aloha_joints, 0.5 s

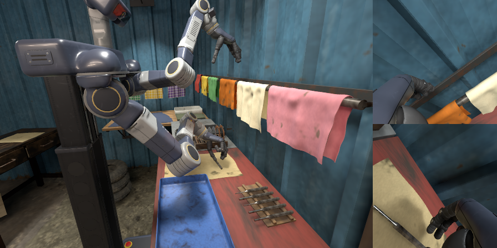R joints -14 43 -65 77 -9 -99 61, 469 61 869, 11 -35 -93, 99 6 9, 20, tips 15 30 124, 24 65 125, 6 64 125, -10 40 66, -21 39 59. L joints -41 102 34 76 -65 -116 -24, 521 117 1324, 0 0 -100, -100 0 0, 96, tips 15 12 123, 21 -106 124, 4 -106 125, -13 -107 122, -28 -104 102. Torso joints 611. Base. Camera 243 -713 1290, 9 95 -29, 99 -11 -5
[-0.715, 1.788, 0.586, 1.324, -1.126, -2.016, -0.415, 1.00, 0.015, 0.012, 0.123, 0.021, -0.106, 0.124, 0.004, -0.106, 0.125, -0.013, -0.107, 0.122, -0.028, -0.104, 0.102, -0.244, 0.750, -1.132, 1.348, -0.150, -1.733, 1.056, 0.20, 0.015, 0.030, 0.124, 0.024, 0.065, 0.125, 0.006, 0.064, 0.125, -0.010, 0.040, 0.066, -0.021, 0.039, 0.059, 0.611, 0.000, 0.000, 0.000]

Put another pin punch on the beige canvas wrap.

[-0.715, 1.788, 0.587, 1.324, -1.126, -2.015, -0.415, 1.00, 0.015, 0.012, 0.123, 0.021, -0.106, 0.124, 0.004, -0.106, 0.125, -0.013, -0.107, 0.122, -0.028, -0.104, 0.102, 0.011, 0.652, -1.228, 1.583, -0.172, -1.575, 0.939, 0.20, 0.015, 0.030, 0.124, 0.024, 0.064, 0.126, 0.006, 0.064, 0.126, -0.010, 0.040, 0.065, -0.021, 0.039, 0.059, 0.611, 0.000, 0.000, 0.000]
